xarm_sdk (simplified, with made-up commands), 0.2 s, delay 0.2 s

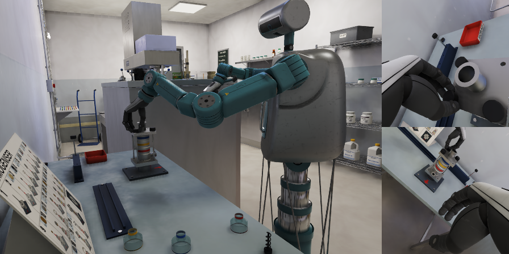R 421 -129 258, 0 0 -100, 70 71 0, 38, tips 14 20 124, 24 73 125, 7 73 125. L 641 260 207, -1 1 -100, -100 -7 1, 16, tips 17 -32 124, 24 -62 126, 6 -63 125. Base. Camera 90 1162 393, 32 -93 -18, -95 -32 -3
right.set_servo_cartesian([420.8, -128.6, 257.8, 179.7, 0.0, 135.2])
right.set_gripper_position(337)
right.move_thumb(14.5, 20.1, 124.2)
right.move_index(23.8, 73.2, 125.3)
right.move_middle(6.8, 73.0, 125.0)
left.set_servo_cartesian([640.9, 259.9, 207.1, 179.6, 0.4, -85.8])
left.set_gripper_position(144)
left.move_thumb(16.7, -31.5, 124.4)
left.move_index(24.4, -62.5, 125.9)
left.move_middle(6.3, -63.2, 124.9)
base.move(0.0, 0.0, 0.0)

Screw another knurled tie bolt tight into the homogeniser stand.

right.set_servo_cartesian([420.7, -128.3, 258.0, 179.8, 0.0, 135.2])
right.move_thumb(14.6, 20.0, 124.2)
left.set_servo_cartesian([642.0, 260.1, 207.7, 179.8, -0.1, -123.3])
left.set_gripper_position(165)
left.move_thumb(16.6, -29.6, 124.6)
left.move_index(24.0, -64.2, 125.9)
left.move_middle(6.4, -64.9, 125.2)
base.move(0.2, 0.1, 0.0)
